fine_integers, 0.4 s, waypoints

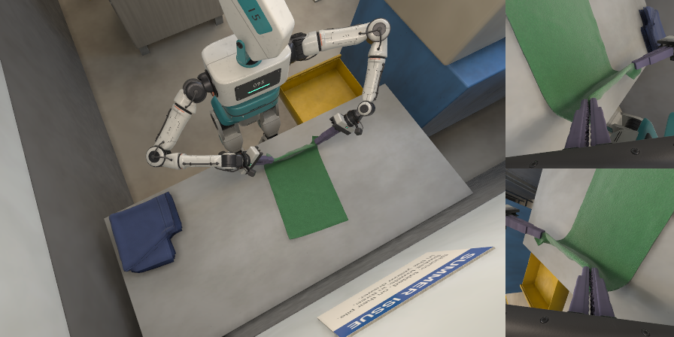R 366 -49 920, 5 72 -69, 20 -68 -70, 4. L 384 198 924, -7 -72 -69, -31 -64 70, 4. Base. Camera 770 -307 2154, -31 13 -94, 44 90 -2
36593,-4900,91971,-23241,-2089,-1563,376,38382,19846,92430,23003,-3971,743,413,0,0,0

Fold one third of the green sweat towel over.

38660,-5350,92833,-23084,434,-644,0,40499,19989,93392,23009,-1514,-247,0,-1,2,0
